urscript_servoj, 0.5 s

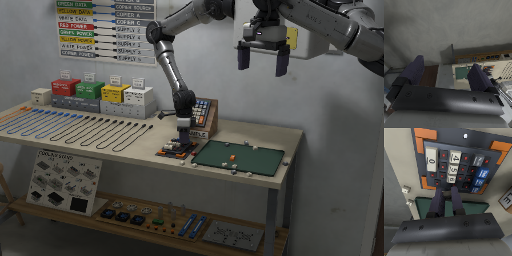R joints -20 69 -56 118 15 -50 123, 94 -367 64, 0 0 -100, -81 -58 0, 18. L joints 77 41 -58 102 85 -115 57, 524 225 538, 0 0 -100, 0 -100 0, 94. Torso joints 587. Base. Camera 1516 783 800, -74 -58 -35, -62 79 1
servoj([-0.3507, 1.2064, -0.9832, 2.0670, 0.2671, -0.8642, 2.1409]) # right
rq_move(207) # right
servoj([1.3485, 0.7090, -1.0092, 1.7787, 1.4807, -2.0084, 1.0018]) # left
rq_move(0) # left
set_torso([0.587])
set_base([0.000, 0.000, 0.0000])

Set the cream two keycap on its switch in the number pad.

servoj([-0.3496, 1.2397, -0.8954, 1.9701, 0.4305, -0.7702, 2.3010]) # right
rq_move(218) # right
set_base([0.000, 0.000, -0.0003])
